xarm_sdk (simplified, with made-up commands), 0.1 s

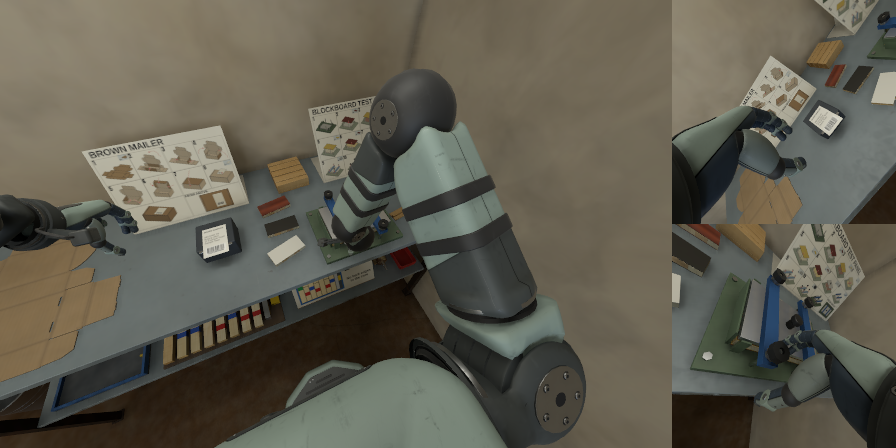R 452 -221 108, 0 1 -100, 85 -53 -1, 72, tips 13 1 104, 24 86 104, 7 85 105, -8 34 56. L 485 242 348, 0 0 -100, -99 17 0, 36, tips 12 -15 104, 20 -63 105, 6 -63 105, -8 -34 55. Base. Head -23 53. Camera 127 -28 694, 56 -24 -80, -39 -92 0
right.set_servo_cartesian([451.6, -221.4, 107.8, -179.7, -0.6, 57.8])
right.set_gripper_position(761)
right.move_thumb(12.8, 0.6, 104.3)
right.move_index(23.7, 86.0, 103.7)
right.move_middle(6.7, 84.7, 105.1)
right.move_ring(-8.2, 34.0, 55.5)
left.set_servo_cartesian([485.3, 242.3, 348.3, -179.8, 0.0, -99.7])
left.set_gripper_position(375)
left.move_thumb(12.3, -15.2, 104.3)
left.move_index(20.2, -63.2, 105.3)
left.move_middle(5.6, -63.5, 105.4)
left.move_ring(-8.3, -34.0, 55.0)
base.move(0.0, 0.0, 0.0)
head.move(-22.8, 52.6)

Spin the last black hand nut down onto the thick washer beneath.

right.set_servo_cartesian([431.1, -229.8, 107.5, -179.5, -0.2, 57.3])
right.set_gripper_position(685)
right.move_thumb(12.2, 0.2, 104.2)
right.move_index(19.3, 76.0, 105.4)
right.move_middle(5.2, 79.3, 105.0)
right.move_ring(-8.2, 34.0, 55.6)
left.set_servo_cartesian([483.2, 242.5, 349.1, -179.7, -0.1, -99.6])
left.set_gripper_position(373)
left.move_thumb(12.2, -15.4, 104.2)
left.move_middle(5.5, -63.7, 105.3)
left.move_ring(-8.3, -34.1, 54.6)
base.move(-0.1, -0.1, 0.0)
